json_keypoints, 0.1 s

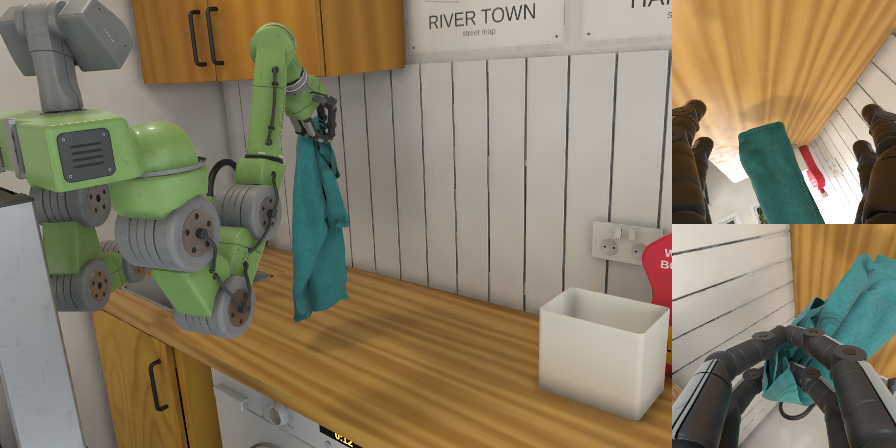R 560 -7 1411, 65 28 -71, -74 4 -67, 0, tips 18 -3 147, 18 6 148, -18 6 147, -18 -11 148. L 507 319 1117, 42 -52 -75, 90 13 42, 126, tips 18 74 147, 18 -74 147, -18 -74 147, -18 74 147. Base. Camera -300 -1005 1567, 64 72 -27, 74 -67 -8
{"right": {"points": [481.7, -39.9, 1496.3, 567.2, -7.1, 1418.1, 552.3, -6.3, 1404.8], "thumb": [18.4, -2.9, 147.1], "index": [18.4, 6.3, 147.7], "middle": [-18.4, 5.5, 147.0], "ring": [-18.4, -11.2, 148.2]}, "left": {"points": [456.1, 381.2, 1206.9, 572.4, 329.0, 1147.7, 440.9, 309.5, 1087.1], "thumb": [18.4, 74.0, 146.6], "index": [18.4, -74.1, 146.5], "middle": [-18.4, -74.1, 146.5], "ring": [-18.4, 74.1, 146.5]}, "base": [0.0, 0.0, 0.000]}

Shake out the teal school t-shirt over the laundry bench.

{"right": {"points": [479.4, -45.6, 1471.6, 564.5, -14.4, 1392.4, 549.6, -13.6, 1379.1], "thumb": [18.4, 23.4, 130.9], "index": [18.4, -31.1, 122.4], "middle": [-18.4, -30.5, 122.7], "ring": [-18.4, 28.1, 122.9]}, "left": {"points": [461.1, 378.5, 1201.8, 577.3, 317.2, 1152.1, 447.4, 296.5, 1088.5]}, "base": [0.1, 0.2, 0.000]}
